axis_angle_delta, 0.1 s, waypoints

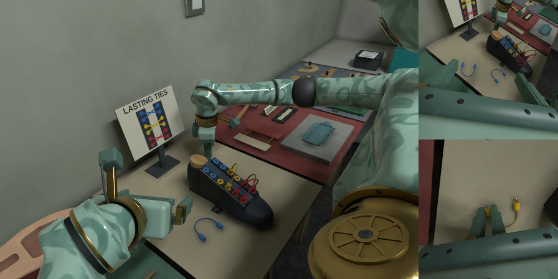R 599 -105 15, 1 0 -100, -58 81 0, 12. L 435 230 190, 43 -73 -54, -86 -51 0, 110. Base. Camera 127 432 549, 55 -63 -55, -77 -64 -3

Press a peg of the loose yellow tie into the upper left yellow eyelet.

right position: 0.0 0.0 0.8; rotation: -0.02 0.04 1.00 2.5; gripper: 0.0
left position: 0.0 0.0 0.0; rotation: 0.53 0.75 0.39 0.4
base: 0.0 0.0 0.0
